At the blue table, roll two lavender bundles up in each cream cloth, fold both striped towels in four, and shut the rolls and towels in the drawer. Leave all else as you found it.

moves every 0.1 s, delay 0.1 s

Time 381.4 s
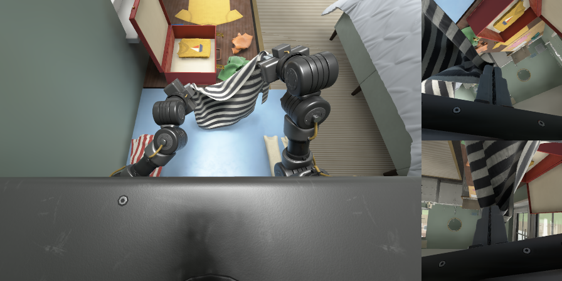C566 R541592363489554583409527470001e562629281 L476628368516548586444433548002e427634269 E500566

R500500500
L499500501500500500500
hold
hold
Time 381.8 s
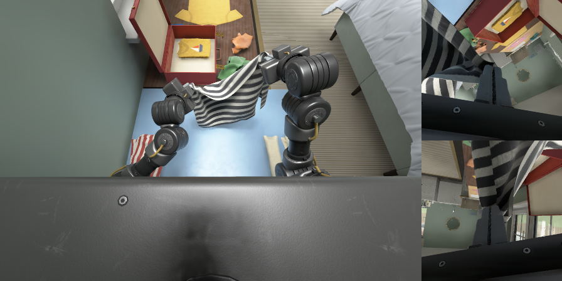C566 R541592363489554583409529469001e563630281 L475627368515548586444432548002e427634270 E500566

hold
hold
hold
hold
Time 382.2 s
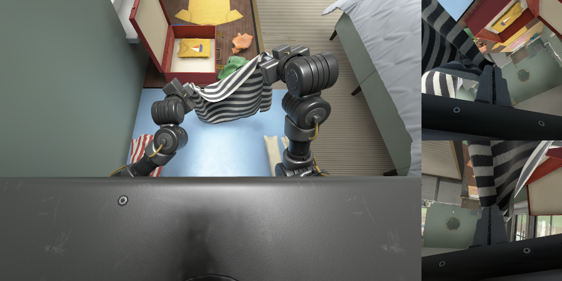C566 R541592363489554583409529469001e563630281 L475627368515548586444432548002e427634270 E500566

hold
hold
hold
hold
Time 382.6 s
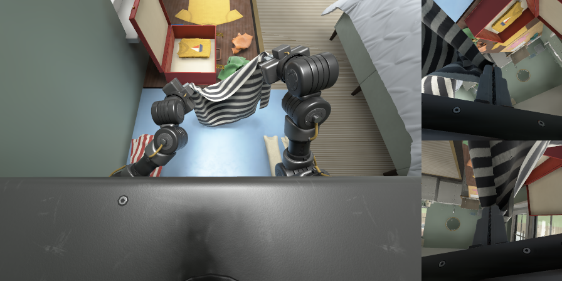C566 R541592363489554583409529469001e563630281 L475627368515548586444432548002e427634270 E500566

Le507501495
Le520504486
Le529505480
L501499499e533504479
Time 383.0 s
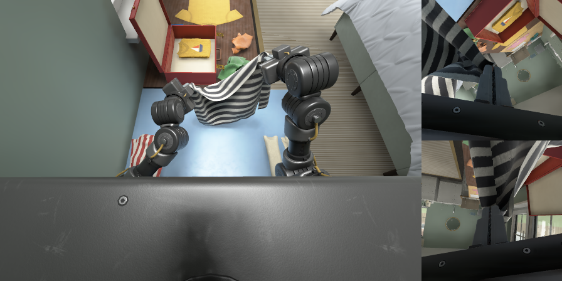C566 R541592363489554583409529469001e563630281 L475627368515549586444433548002e430634267 E500566

R503501499500497496500 L496495499500500502500e529501487
R506505499500494490500 L489489499500499504500
R508508498500492485500 L484485498500501506500
R509509498500491483500 L483486496499504508500
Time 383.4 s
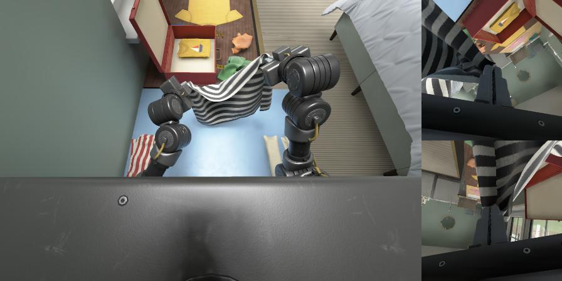C566 R543594363490556583416539463001e564630280 L472624367513549586447430548002e441635263 E500566

R509509498500490484500 L484488495499507508500
R510509498500490484500 L485489495500508508500
R510508497500490483500e503503493 L485488495500508508500
R510508497500490483500e505502494 L485488495500508508500e477499505
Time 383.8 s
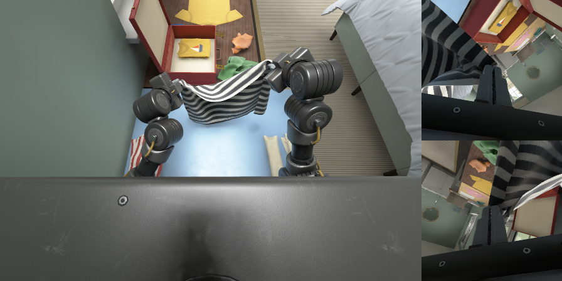C566 R547598362491558581433557452001e566631277 L465619365516551584461425553002e435635267 E500566

R509508498499490484500e505502494 L486488495500509508500e496502493
R510509498499490484500 L485488495500509508500e536503481
R510509497499490484500 L485488494500508508500e559499485
R512509496500490484500 L485490493500508508500e540496498
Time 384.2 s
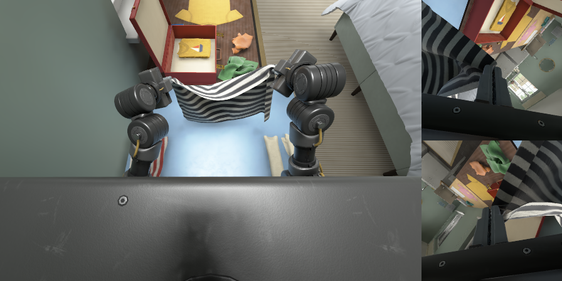C566 R551601361493561579455569443001e568632275 L460614363521554582476422558002e445635263 E500566

R512509496500490484500 L486490495500508509500
R509509497499489484500 L483490496500508509500
R506508497499489484500 L481489496500508508500
R507508497499489484500 L483489495500509507500
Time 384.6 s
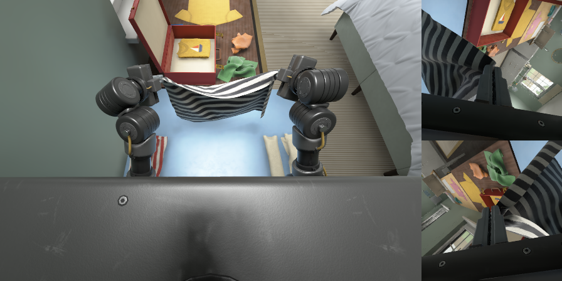C566 R555605360495563578481576438001e571633272 L453609361523556579493420559002e445634267 E500566

R509506497499491487500 L489490496500507506500
R507504498
hold
L499501500
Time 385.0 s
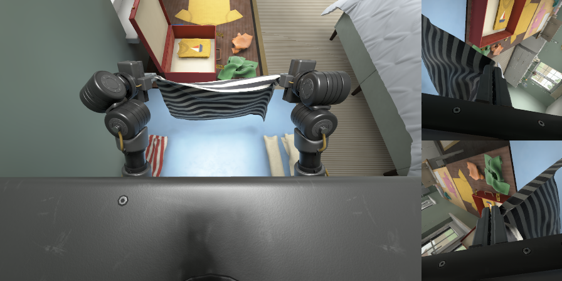C566 R557607359496564577494577436001e571633271 L450607360525558578501420559002e442633271 E500566

hold
hold
hold
hold
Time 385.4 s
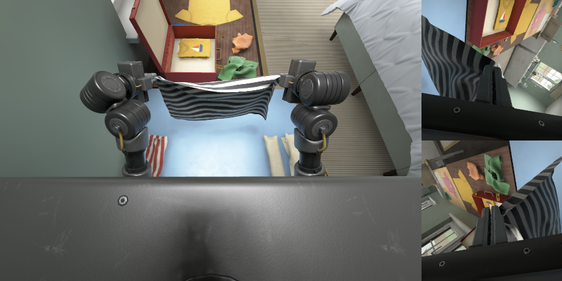C566 R557607359496564577494577436001e572633271 L450607360525558578500420559002e443633270 E500566

hold
hold
hold
hold
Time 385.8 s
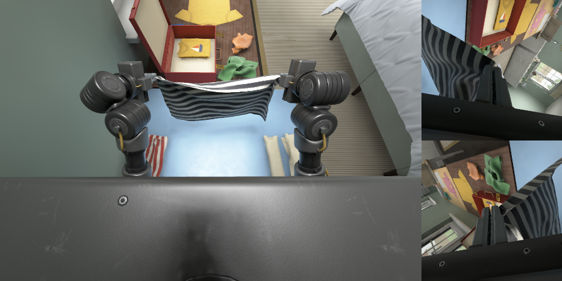C566 R557607359496564577494577436001e572633271 L450607360525558578500420559002e443633270 E500566

hold
L500499500
hold
hold
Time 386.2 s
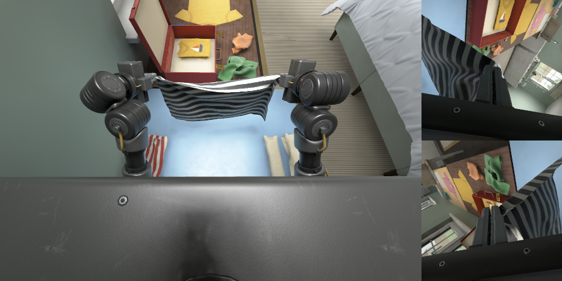C566 R557607359496564577494577436001e572633271 L450607360525558578500420559002e442633271 E500566

hold
hold
hold
hold
hold
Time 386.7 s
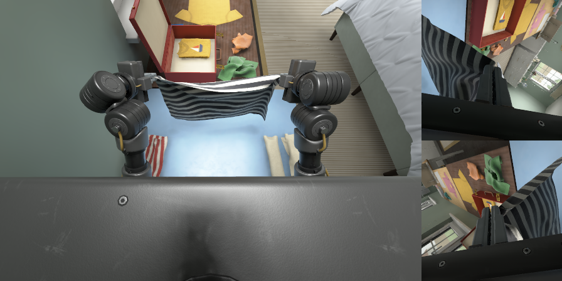C566 R557607359496564577494577436001e572633271 L450607360525558578500420559002e442633271 E500566

hold
hold
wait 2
R501499500500495494500 L500500500498498501500
R501499500500490489500 L499500500496496501500
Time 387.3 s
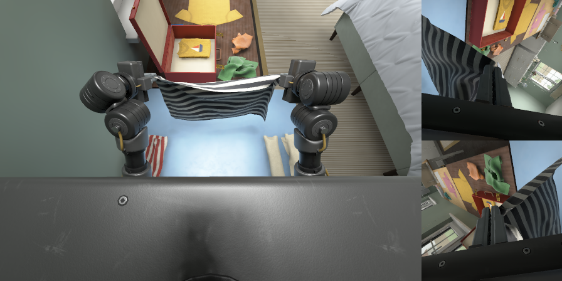C566 R557607359496564577494577436001e572633271 L450607360525558578500420559002e443633271 E500566

R501500500500488486500 L499500500495496502500
R500500500500488486500 L499500500495496501500
R501500500500488485500 L499500500495496501500
R502500500500488486500 L500499499495495501500
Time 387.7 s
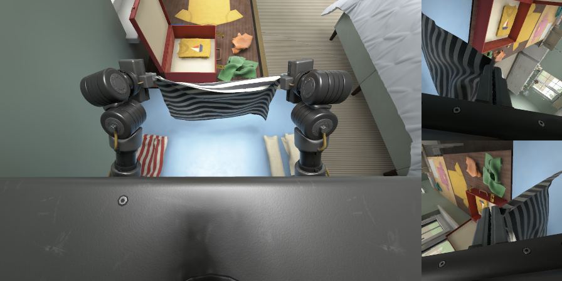C566 R558607359496565576517575437001e573633271 L450607360519563575498423564002e431633273 E500566

R502500500500488486500 L500500499495495501500
R501499500500487486500 L499500500495495501500
R501499500500488486500 L499500500495496501500
R501500500500489487500 L499500500495496501500
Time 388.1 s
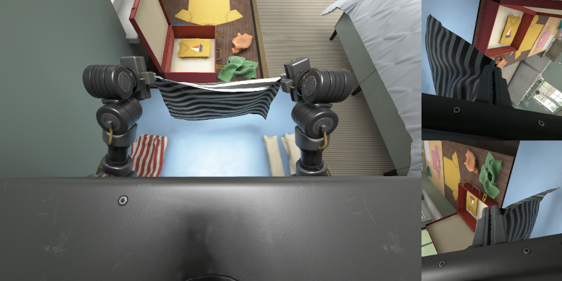C566 R558607359495566575543569442001e573632273 L449607360513568572495428569002e423631277 E500566

R501501499500493491500 L500500499497497500500
R501500499 L500499499
L500499499
hold
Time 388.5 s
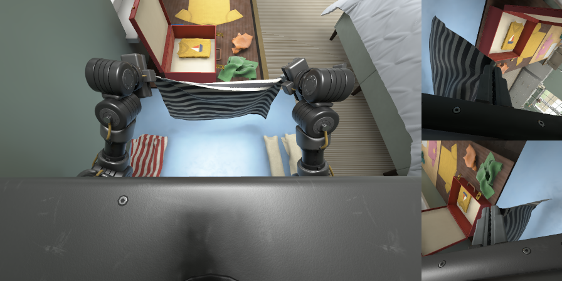C566 R558607359496566575557563447001e575632273 L449607360509571570492431572002e420629280 E500566

R499500500500499500500
hold
hold
R501500500
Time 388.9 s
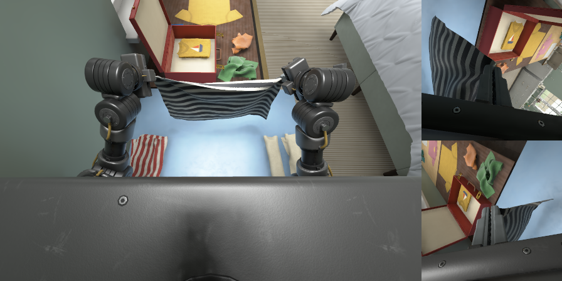C566 R558607359495566575557563448001e574632273 L449607360510571570492431572002e421629280 E500566

hold
hold
hold
hold
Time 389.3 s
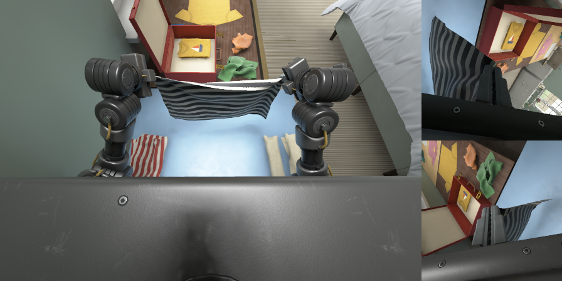C566 R558607359495566575557563448001e574632273 L449607360510571570492431572002e420629280 E500566

hold
hold
hold
hold
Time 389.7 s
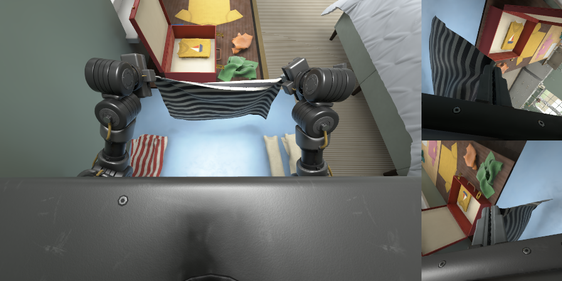C566 R558607359495566575557563448001e574632273 L449607360510571570492431572002e420629280 E500566

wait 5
R500508499497497497500 L499506499498500500500
R501517498494493494500 L498513499496500500500
R501522498492491492500 L498517498495501500500
R501522497492491492500 L498517498495501500500
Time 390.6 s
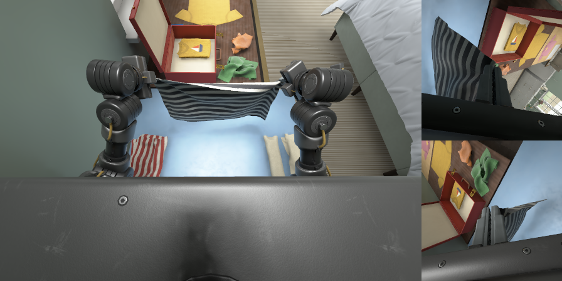C566 R559611358494570571564557448001e573632273 L448610360510573567492433574002e421630279 E500566

R501521496492491492500 L498516496495500500500
R501521494493492492500 L498517494495500501500
R501520491493495495500 L499518490494501501500
R501521487493498498500 L499519487493501500500
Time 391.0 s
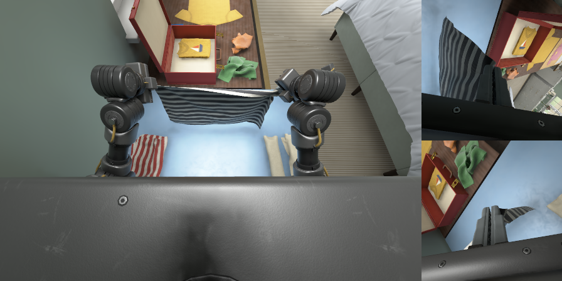C566 R559620357495578562575544451001e572633271 L448617358510578562493439579002e422631276 E500566

R500521484493499500500 L500519484493501500500
R500521482494499500500 L500519482494500500500
R500521481493500500500 L500520481493501500500
R500521480493500500500 L499521480493501500500
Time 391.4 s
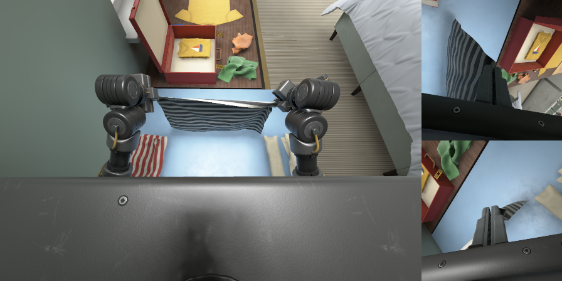C566 R559629350494584554576539448001e572634265 L448625351510583554494446584002e423633271 E500566

R501521480494501500500 L500521480494501500500
R501521480494503501500 L500521480494500500500
R501521479494505501500 L500520479494500500500
R500520479494505502500 L499520479494501500500
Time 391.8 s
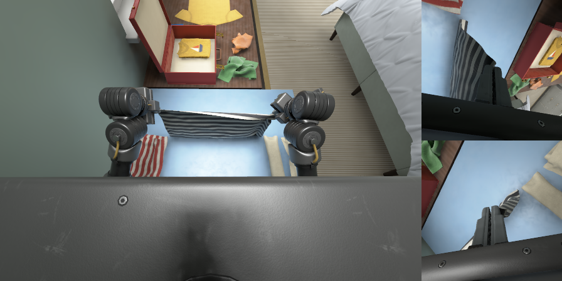C566 R559637342495588547574535443001e572636257 L448634343511588547495454588002e423635263 E500566

R500521479494504502500 L499521478494501500500
R500521479494504502500 L500521478494501500500
R500521479494505501500 L500521479495501501500
R500521478494505501500 L500521479495501500500
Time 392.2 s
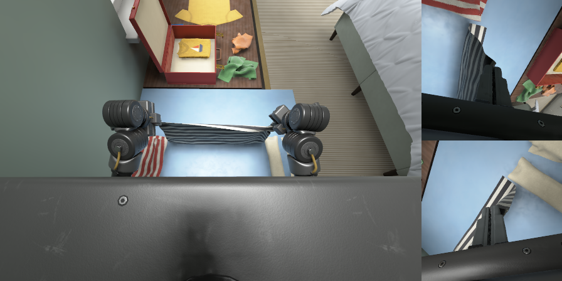C566 R559647332495592539569531434001e574637247 L447644333511592539496462592002e423637252 E500566

R500520479494504501500 L500520479494500500500
R500520479494504502500 L500520479494500500500
R500520479494505502500 L499521479494501500500
R500521478494505501500 L499521478494501500500
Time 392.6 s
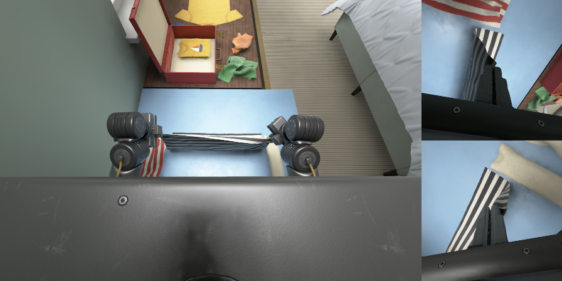C566 R559656324495595531563527428001e573637238 L447652324512594531497469595002e423637243 E500566

R500521478494504501500 L500520478495501500500
R501521479495504501500 L500520478495500500500
R500520479495505502500 L500521479494500500500
R500519480494505501500 L499519481495501501500
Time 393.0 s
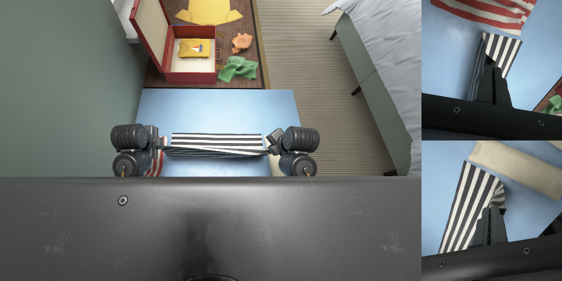C566 R559664315495597524558522422001e572637230 L447661316512596524498476597002e424637234 E500566

R499512488 L499512488497501500500
R500505495 L500505494498500500500
hold
hold
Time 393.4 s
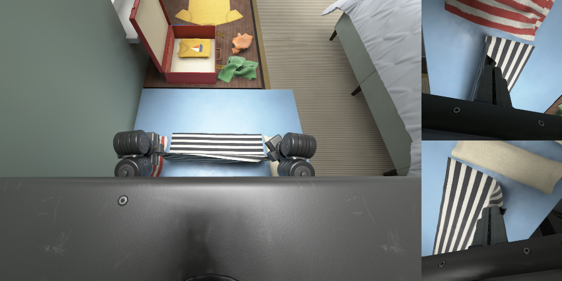C566 R559668311496598521556520420001e572636227 L447664312512597521498479598002e424637231 E500566

R500500500500500501500
hold
hold
hold
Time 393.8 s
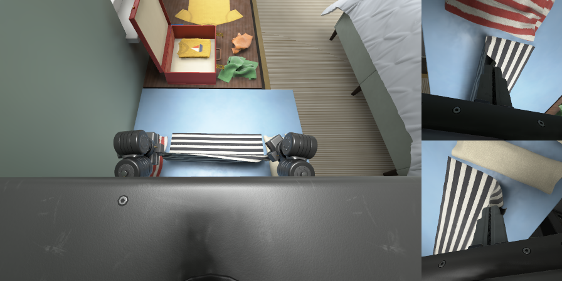C566 R559668311495598521556520420001e571636227 L447664312512597521498479598002e424637231 E500566

hold
hold
hold
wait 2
R500506501499503500500 L500507503499500500500
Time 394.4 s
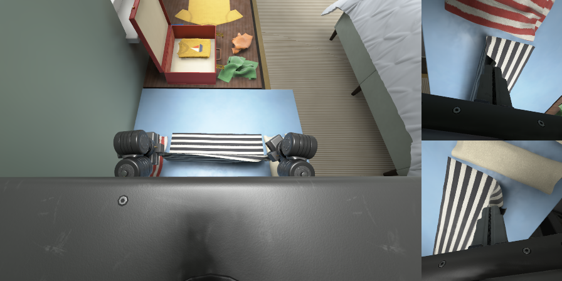C566 R559668311495598521556520420001e571636227 L447664312512597521498479598002e424637231 E500566

R500513502498506501500 L500513507498501500500
R501514506497506501500 L500514511497501500500
R500510509496505501500 L500511513497500500500
R500507512496505501500 L500510513497500500500
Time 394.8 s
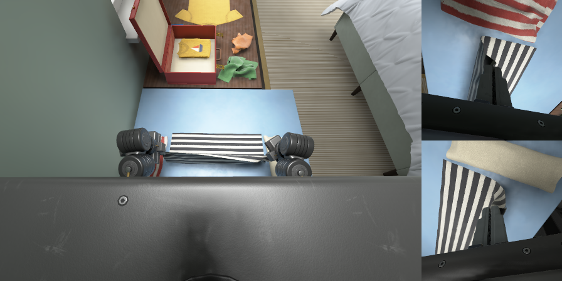C566 R559671312495598519551519416001e569637228 L447668315512598518499482598002e427637233 E500566

R500508512495505501500 L500510514496500500500
R500510514494505500500 L500513516494501501500
R500513517492506499500 L500515520492501502500
R501515520490506499500 L500516522490501502500
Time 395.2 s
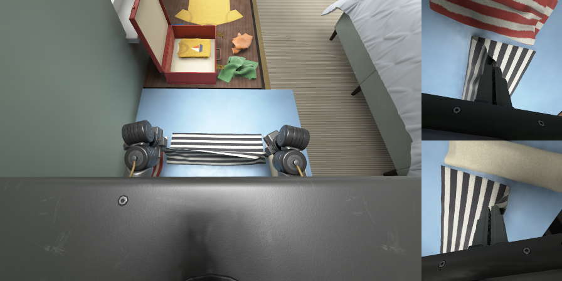C566 R559676318495599511544512411001e568638240 L447673322512599511500489599002e431638244 E500566

R501515521489506500500 L500517522490501502500
R500515520490506500500 L500517522490501501500
R499514519491506499500 L500516521490501501500
R499514517491506499500 L500515519491501502500
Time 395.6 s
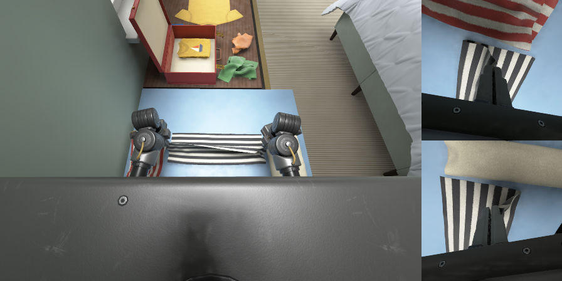C566 R559681325496600498537500407001e567637250 L447679329509600498501502600002e433637255 E500566

R500513516491506498500 L500515517491501502500
R500514515491506498500 L500516517491500502500
R501514515491506498500 L500516517492500502500
R500514516491507498500 L500516517492501502500
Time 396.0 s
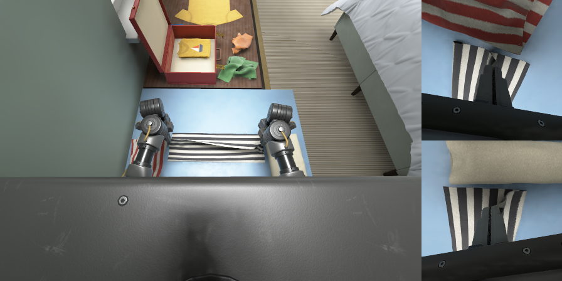C566 R559688333498599484528485405001e564635267 L447687338507598483502517599002e437633272 E500566

R500512515492506498500 L500514515492501501500
R500508509495504499500 L500508510495500501500
R500503503
L500499499500500500500
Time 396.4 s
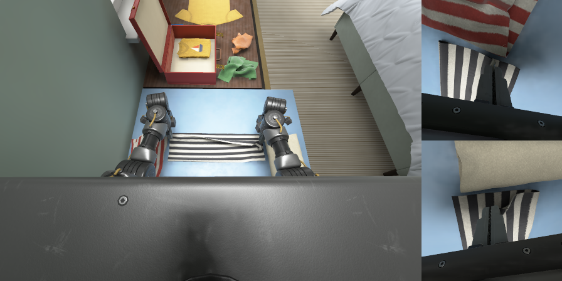C566 R559692337498597474521475405001e562632275 L448692343505596474502526597002e439629280 E500566

hold
hold
hold
L500501501
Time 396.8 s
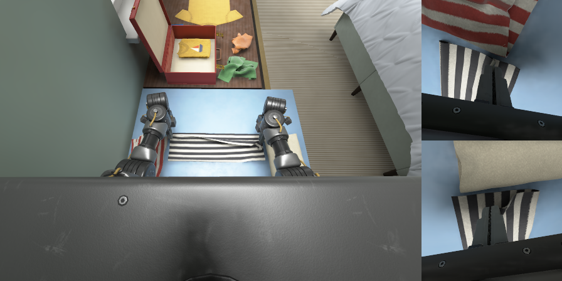C566 R559692338498597475521476405001e562632276 L447691343505597474502526597002e439629281 E500566

R501500501 L500500501
hold
L500500500
hold
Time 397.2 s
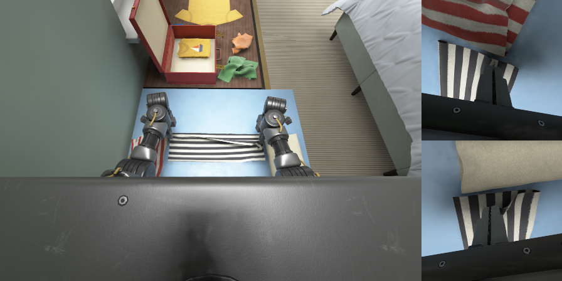C566 R559692338498597475521476405001e562632276 L447691343505596474502526597002e439629281 E500566

hold
hold
hold
R500504503499501500500 L500505503499500501500
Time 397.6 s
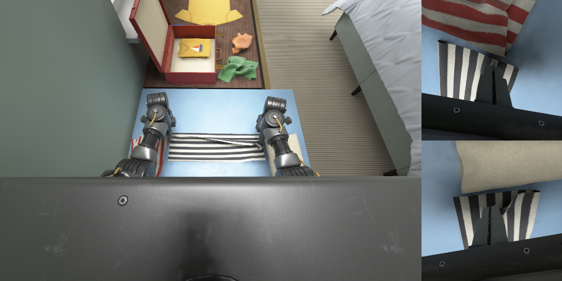C566 R559692338498597475521476405001e562632276 L447692343505596474502526597002e439629281 E500566

R500509507498502499500 L500511507
R500512510498502499500 L500514510499500501500
R500511510499502499500 L500513510499500501500
R499507505 L500508506
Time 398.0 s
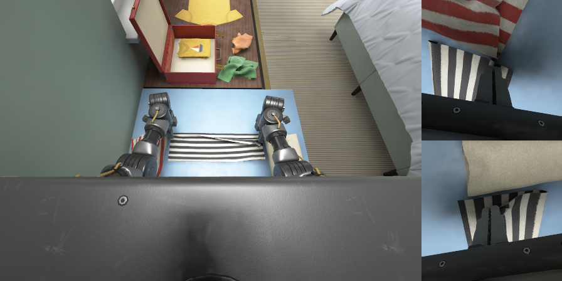C566 R559696341498596473518473405001e561630280 L448696346504596473502527596002e440627285 E500566

hold
hold
hold
hold
